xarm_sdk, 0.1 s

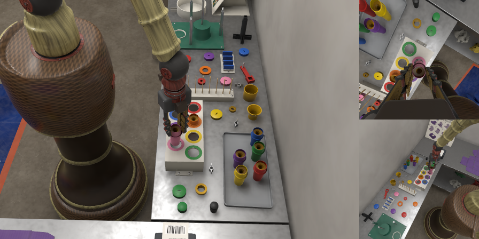R 447 -264 162, 0 0 -100, -86 -50 0, 36. Camera 474 -974 1093, -1 62 -78, 100 1 0
arm.set_servo_cartesian([447.3, -264.1, 161.9, 179.8, -0.2, -59.7])
arm.set_gripper_position(233)

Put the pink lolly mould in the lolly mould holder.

arm.set_servo_cartesian([447.3, -263.9, 147.2, 179.8, -0.2, -59.7])
arm.set_gripper_position(209)
